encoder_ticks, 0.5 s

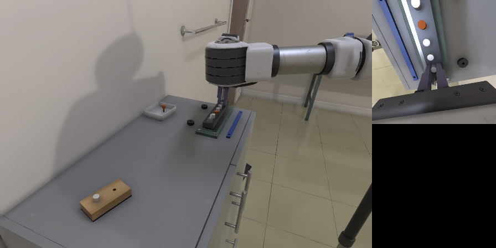R joints -40 86 94 111 96 88 7, 685 -123 55, 0 0 -100, 98 21 0, 12. Torso joints 645. Base. Camera 322 676 419, 49 -73 -48, -82 -57 3
1589,3022,3118,3315,3136,3049,2126,12,645,0,0,2048

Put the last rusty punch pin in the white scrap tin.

1588,3021,3120,3315,3138,3047,2126,30,645,0,0,2048
